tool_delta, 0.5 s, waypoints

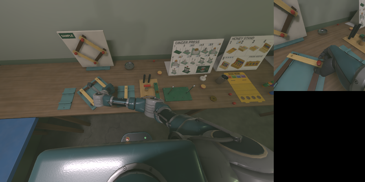R -252 654 370, -47 80 38, 67 3 74, 21, tips 15 22 125, 14 72 126, 7 43 74, -10 40 66, -21 39 59. Base. Head -4 62. Camera 726, 0 88 47, 100 0 0

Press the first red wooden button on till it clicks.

R491487512499500499500t500500500i500500500m500500500r500500500l500500500 B500500500
